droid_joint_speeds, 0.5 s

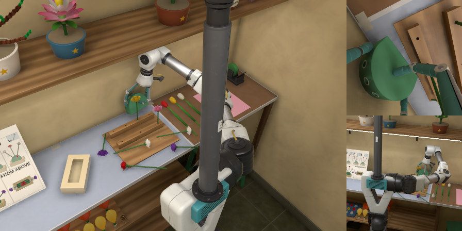R joints 82 42 -56 65 -105 99 75, 699 -277 85, 8 14 -99, -53 84 8, 94, tips 0 -71 200, -14 -9 182, -63 36 199. Torso joints 257. Base. Camera -251 414 1152, 51 -50 -70, -66 -75 5

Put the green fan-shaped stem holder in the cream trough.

[-0.13, 0.38, 0.24, 0.54, 0.14, -0.27, 0.23, 0.54, 0.000, 0.000, 0.000, 0.000, 0.000, 0.000, 0.000, 0.000, 0.000, 0.000, 0.000, 0.000, 0.000]
